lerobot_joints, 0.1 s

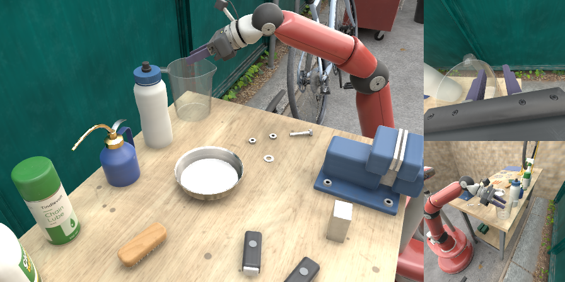R joints -21 13 14 53 -21 56 22, 606 278 1046, 83 26 -49, 27 -96 -6, 32. Torso joints 181. Camera 130 1006 1454, 39 -67 -63, -88 -48 -4
{"j1.pos": -21.4, "j2.pos": 13.2, "j3.pos": 14.2, "j4.pos": 52.6, "j5.pos": -20.8, "j6.pos": 55.9, "j7.pos": 22.0, "grip.pos": 29, "t1.pos": 181.4}

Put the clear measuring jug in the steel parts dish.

{"j1.pos": -21.1, "j2.pos": 12.8, "j3.pos": 14.0, "j4.pos": 55.1, "j5.pos": -20.8, "j6.pos": 53.6, "j7.pos": 22.5, "grip.pos": 29, "t1.pos": 181.5}
